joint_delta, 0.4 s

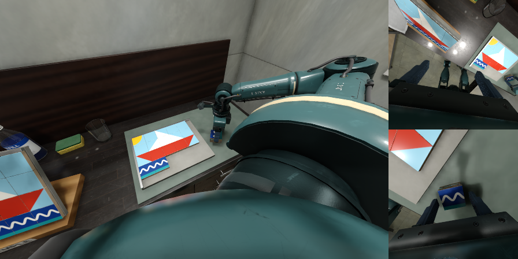R joints 51 95 -72 121 -99 71 -7, 307 -425 47, 0 -1 -100, 58 -81 1, 73. L joints 122 27 -94 82 -63 105 -122, 462 122 375, 0 0 -100, 1 -100 0, 110. Torso joints 441. Base. Head -45 46. Camera 87 -57 500, 49 -49 -72, -70 -71 0

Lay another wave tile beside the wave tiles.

R494496495496493491502500 B500500500
